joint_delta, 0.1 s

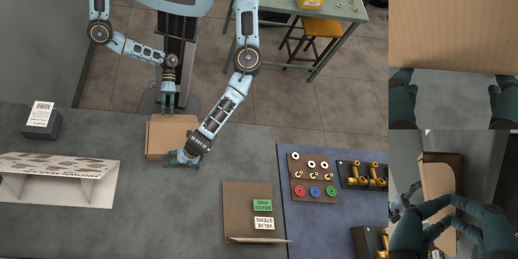R joints 32 7 -112 84 -36 -81 -70, 357 71 50, 88 20 -44, -43 -10 -90, 0, tips 19 -8 128, 19 2 125, -19 3 124, -19 -7 127. L joints 68 23 -101 47 99 -56 -56, 569 188 53, 2 -18 -98, -23 96 -18, 112, tips 19 66 131, 19 -66 131, -19 -66 131, -19 66 131. Torso joints 854. Base. Camera 934 198 1062, -46 1 -89, -21 97 12

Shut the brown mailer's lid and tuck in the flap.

R500499500498501501500504t500495502i500509504m500510505r500494503 L500500499501499500500500t500500500i500500500m500500500r500500500 B500500500
